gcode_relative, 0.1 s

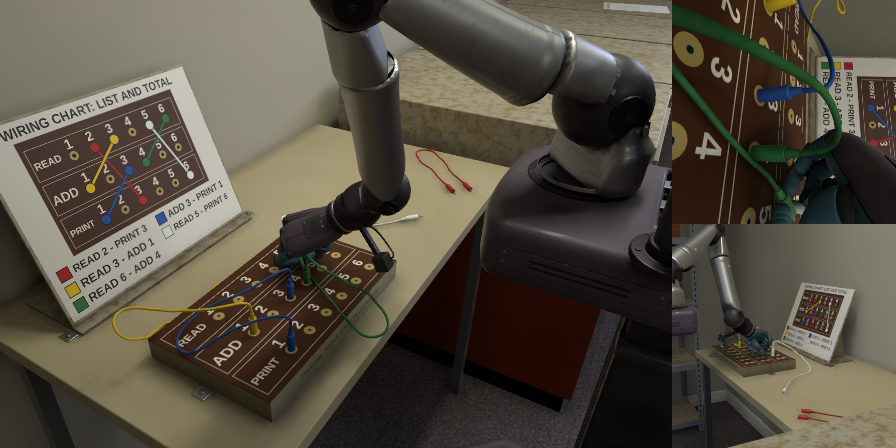R 479 85 43, 47 -36 -81, 61 79 0, 1, tips 18 34 106, 19 57 107, 6 43 71, -10 40 63, -21 39 57. Base. Camera 4 734 612, 44 -73 -52, -85 -52 0

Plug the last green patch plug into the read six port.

G91 G1 X-0.8 Y-0.8 Z6.5 A0.0 B0.0 C0.0 S0.0
M100 (thumb) -1.0 -4.8 2.4
M100 (index) -1.1 4.0 2.3
